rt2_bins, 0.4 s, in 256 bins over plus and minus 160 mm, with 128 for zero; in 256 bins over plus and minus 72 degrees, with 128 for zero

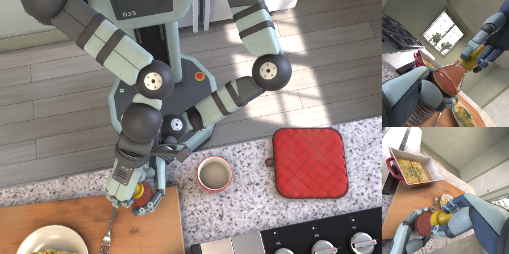R 576 -87 1123, -1 1 -100, 75 -66 -1, 33, tips 13 12 105, 18 57 106, 3 57 106, -10 56 103. L 577 -107 1047, 40 -91 12, -92 -40 2, 41, tips 12 -17 103, 18 -75 106, 4 -65 105, -11 -68 102. Camera 736 15 1923, -32 5 -95, 19 98 -2

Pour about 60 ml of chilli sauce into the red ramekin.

0 128 129 128 128 128 149 209 129 148 124 127 121 125 128 125 126 128 127 128 128 128 128 128 128 128 175 128 128 128 128 128 128 128 128 128 128 128 128
